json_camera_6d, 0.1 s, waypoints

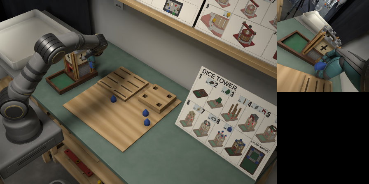R -229 -138 1580, 1 73 68, -46 -60 66, 22, tips 13 21 104, 20 56 105, 5 55 105. Base. Camera 1119, 0 -73 -68
{"arm": {"position": [-0.229, -0.138, 1.580], "rotation": [-0.890, 0.317, -0.328, -0.456, -0.600, 0.657], "gripper": 0.022, "thumb": [0.013, 0.021, 0.104], "index": [0.020, 0.056, 0.105], "middle": [0.005, 0.055, 0.105]}, "base": [0.000, 0.000, 0.000]}

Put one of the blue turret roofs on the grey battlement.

{"arm": {"position": [-0.258, -0.238, 1.557], "rotation": [-0.977, 0.153, -0.149, -0.214, -0.660, 0.720], "gripper": 0.008, "thumb": [0.014, 0.036, 0.100], "index": [0.019, 0.049, 0.103], "middle": [0.005, 0.048, 0.102]}, "base": [0.000, -0.001, 0.000]}
